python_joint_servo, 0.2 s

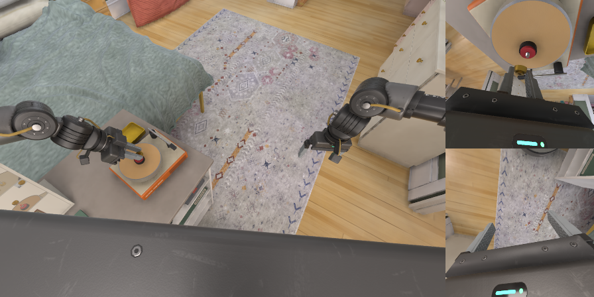R joints 78 44 -102 100 -70 -12 145, 483 -299 135, 1 -1 -100, 0 100 -1, 110. L joints 66 71 -95 115 -40 -5 58, 425 356 148, 21 -47 -86, 92 40 1, 24. Torso joints 853. Base. Camera 118 36 755, 51 2 -86, 8 -100 2
right.servo_j([1.360, 0.770, -1.782, 1.746, -1.227, -0.207, 2.525])
right.gripper.move(0.110)
left.servo_j([1.146, 1.247, -1.661, 2.013, -0.696, -0.082, 1.017])
left.gripper.move(0.024)
torso.move(0.853)
base.move(0.000, 0.000, 0.000)

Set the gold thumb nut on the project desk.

right.servo_j([1.360, 0.770, -1.782, 1.744, -1.227, -0.206, 2.523])
left.servo_j([1.210, 1.232, -1.670, 2.035, -0.873, -0.085, 0.968])
left.gripper.move(0.000)
